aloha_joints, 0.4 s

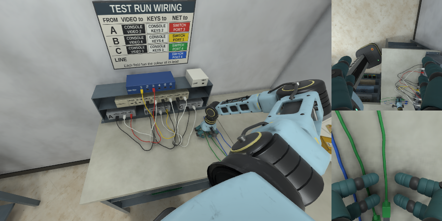R joints 21 93 -64 98 89 -49 -52, 300 -505 -2, -4 3 -100, 54 84 0, 20, tips 19 -18 109, 19 19 109, -19 18 109, -19 -18 109. L joints 148 17 -146 40 -33 115 -17, 500 276 574, 0 0 -100, 91 -43 0, 112, tips 19 66 131, 19 -66 131, -19 -66 131, -19 66 131. Torso joints 764. Base. Head -38 45. Camera 117 -52 647, 56 -44 -71, -62 -79 0
[2.577, 0.292, -2.544, 0.697, -0.584, 2.007, -0.299, 1.00, 0.019, 0.066, 0.131, 0.019, -0.066, 0.131, -0.019, -0.066, 0.131, -0.019, 0.066, 0.131, 0.358, 1.631, -1.113, 1.719, 1.552, -0.852, -0.902, 0.18, 0.019, -0.018, 0.109, 0.019, 0.019, 0.109, -0.019, 0.018, 0.109, -0.019, -0.018, 0.109, 0.764, 0.000, 0.000, 0.000, -0.664, 0.785]

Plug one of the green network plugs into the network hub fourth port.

[2.577, 0.292, -2.544, 0.696, -0.584, 2.008, -0.299, 1.00, 0.019, 0.066, 0.131, 0.019, -0.066, 0.131, -0.019, -0.066, 0.131, -0.019, 0.066, 0.131, 0.369, 1.600, -1.097, 1.668, 1.559, -0.880, -0.931, 0.18, 0.019, -0.018, 0.109, 0.019, 0.019, 0.109, -0.019, 0.018, 0.109, -0.019, -0.018, 0.109, 0.764, 0.000, 0.000, 0.000, -0.663, 0.785]
